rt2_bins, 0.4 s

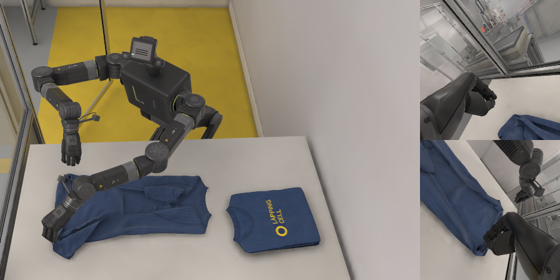R 532 -45 928, 11 -9 -99, 66 75 0, 0, tips 13 41 123, 22 49 125, 4 51 125, -12 52 122, -28 54 109. L 831 120 928, 34 -5 -94, -93 14 -35, 0, tips 13 -41 123, 22 -50 125, 4 -50 125, -13 -52 122, -28 -54 109. Base. Camera 1249 968 2465, -57 -31 -76, -55 83 8

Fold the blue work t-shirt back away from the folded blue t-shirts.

0 128 130 126 127 126 153 158 129 114 128 128 141 128 128 141 128 128 140 128 129 141 128 125 135 126 134 131 119 152 128 143 128 128 115 128 128 115 127 128 116 128 129 117 127 128 128 128
